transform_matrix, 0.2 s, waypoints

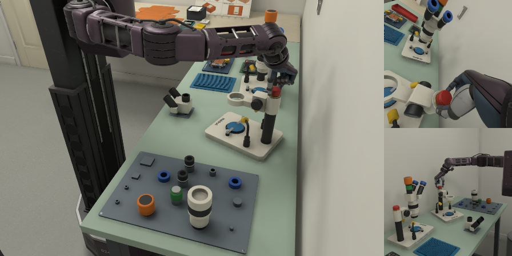R 625 -75 214, -3 -2 -100, 52 85 -3, 21, tips 14 16 105, 13 62 106, 6 38 58, -8 35 52, -19 34 47. Base. Camera 619 -914 651, -23 78 -59, 96 29 0
matrix: -0.852 0.522 -0.033 0.625 0.522 0.853 -0.016 -0.075 0.020 -0.031 -0.999 0.214; gripper: 0.021; thumb: 0.014 0.016 0.105; index: 0.013 0.062 0.106; middle: 0.006 0.038 0.058; ring: -0.008 0.035 0.052; little: -0.019 0.034 0.047
base: 0.000 0.000 0.000

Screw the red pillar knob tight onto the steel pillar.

matrix: -0.852 0.522 -0.027 0.625 0.523 0.853 -0.006 -0.075 0.020 -0.020 -1.000 0.214; gripper: 0.010; thumb: -0.003 0.024 0.105; index: 0.029 0.054 0.106; ring: -0.008 0.035 0.051; little: -0.018 0.034 0.047
